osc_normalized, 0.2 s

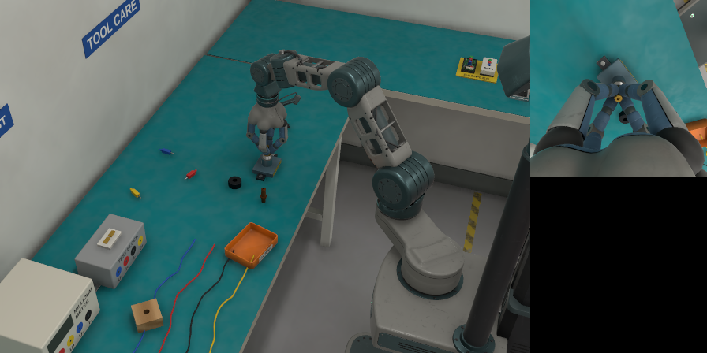R 579 -304 77, 0 0 -100, -9 100 0, 6, tips 0 -13 157, 12 0 158, 0 13 157, -14 0 157. Camera 83 1128 1275, 25 -71 -65, -94 -33 0

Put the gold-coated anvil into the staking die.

[0.000, 0.001, 0.012, 0.000, 0.000, 0.000, 1.00, 0.000, -0.060, 0.037, 0.088, 0.006, 0.056, -0.006, 0.081, 0.056, -0.084, 0.006, 0.056]
